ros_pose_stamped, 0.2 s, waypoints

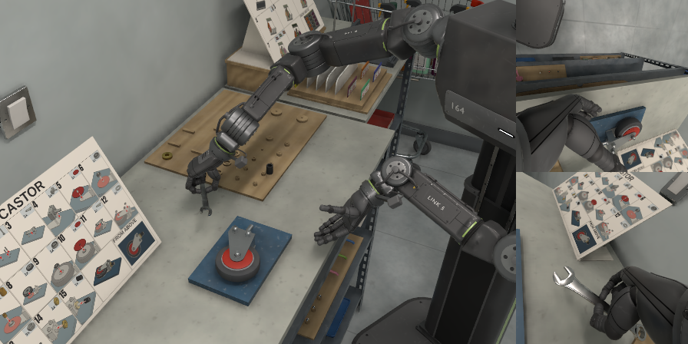R 553 -425 76, 0 0 -100, 89 -46 0, 2, tips 15 28 91, 16 47 92, 5 37 52, -9 36 47, -19 35 43. L 415 -141 108, 94 -35 0, 0 0 100, 81, tips 13 10 103, 18 -89 104, 3 -90 105, -11 -90 102, -24 -88 86. Base. Camera 1048 500 938, -46 -65 -61, -81 58 0
right_pose: {position: {x: 0.5530, y: -0.4250, z: 0.0761}, orientation: {x: 0.854, y: 0.520, z: 0.002, w: 0.001}}
right_gripper: {position: 0.0020}
right_thumb: {thumb_x: 0.0153, thumb_y: 0.0279, thumb_z: 0.0911}
right_index: {index_x: 0.0160, index_y: 0.0475, index_z: 0.0920}
right_middle: {middle_x: 0.0055, middle_y: 0.0374, middle_z: 0.0525}
right_ring: {ring_x: -0.0085, ring_y: 0.0363, ring_z: 0.0467}
right_little: {little_x: -0.0188, little_y: 0.0347, little_z: 0.0432}
left_pose: {position: {x: 0.4148, y: -0.1406, z: 0.1084}, orientation: {x: 0.581, y: 0.405, z: 0.402, w: 0.580}}
left_gripper: {position: 0.0806}
left_thumb: {thumb_x: 0.0127, thumb_y: 0.0104, thumb_z: 0.1033}
left_index: {index_x: 0.0177, index_y: -0.0892, index_z: 0.1042}
left_middle: {middle_x: 0.0033, middle_y: -0.0896, middle_z: 0.1052}
left_ring: {ring_x: -0.0105, ring_y: -0.0901, ring_z: 0.1021}
left_little: {little_x: -0.0237, little_y: -0.0879, little_z: 0.0857}
base: {forward: 0.0000, left: 0.0000, turn_left: 0.000}

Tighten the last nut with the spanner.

right_pose: {position: {x: 0.5805, y: -0.3869, z: 0.0767}, orientation: {x: 0.840, y: 0.542, z: 0.002, w: 0.000}}
right_gripper: {position: 0.0000}
right_thumb: {thumb_x: 0.0177, thumb_y: 0.0395, thumb_z: 0.0835}
right_index: {index_x: 0.0167, index_y: 0.0410, index_z: 0.0891}
right_middle: {middle_x: 0.0055, middle_y: 0.0375, middle_z: 0.0529}
right_ring: {ring_x: -0.0087, ring_y: 0.0357, ring_z: 0.0477}
right_little: {little_x: -0.0184, little_y: 0.0345, little_z: 0.0438}
left_pose: {position: {x: 0.4142, y: -0.1404, z: 0.1093}, orientation: {x: 0.579, y: 0.408, z: 0.398, w: 0.583}}
left_thumb: {thumb_x: 0.0126, thumb_y: 0.0104, thumb_z: 0.1033}
left_index: {index_x: 0.0177, index_y: -0.0891, index_z: 0.1042}
base: {forward: 0.0071, left: 0.0087, turn_left: -0.075}
